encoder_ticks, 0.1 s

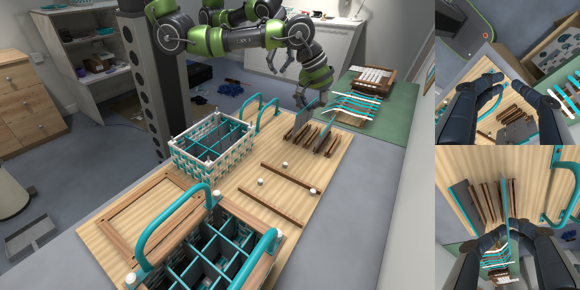R joints -22 18 81 -3 -61 -149, 596 27 931, -7 28 -96, -100 4 8, 0, tips 0 -7 144, 12 7 146, -12 7 146. L joints -15 -15 124 -32 -85 -128, 403 197 960, 0 0 -100, 75 66 0, 12, tips 0 15 145, 12 -14 147, -12 -14 146. Torso joints 736. Base. Camera 758 -616 1273, -50 59 -64, 77 63 -3
1795,2254,2972,2013,1351,358,0,0,-7,144,12,7,146,-12,7,146,1880,1881,3460,1681,1079,587,12,0,15,145,12,-14,147,-12,-14,146,736,0,0,2048

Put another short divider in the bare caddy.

1801,2202,3109,1949,1253,466,0,0,6,137,12,-4,141,-12,-4,141,1880,1881,3460,1680,1079,587,12,0,15,145,12,-14,147,-12,-14,147,736,0,0,2048
